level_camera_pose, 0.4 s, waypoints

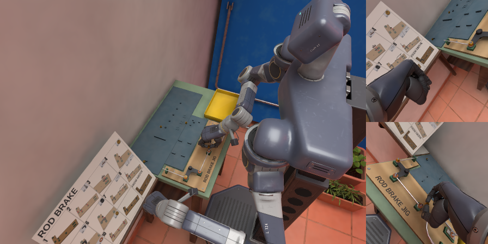R 114 961 661, -3 100 0, -100 -3 7, 0, tips 18 35 106, 19 56 108, 7 45 63, -10 42 56, -22 42 51. L -89 940 361, 0 100 0, 66 -1 -75, 0, tips 21 -44 80, 18 -47 124, 6 -44 74, -10 -40 66, -22 -39 60. Base. Camera 1005, 0 76 65, 100 0 0
R528740415497600500400497507000t500500500i500500500m500500500r500500500l500500500 L478735340500600500566499425000t500500500i500500500m500500500r500500500l500500500 B500500500

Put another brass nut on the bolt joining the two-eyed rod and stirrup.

R529741414497600501400497509000t501505498i501496498l501499501 Li500499500
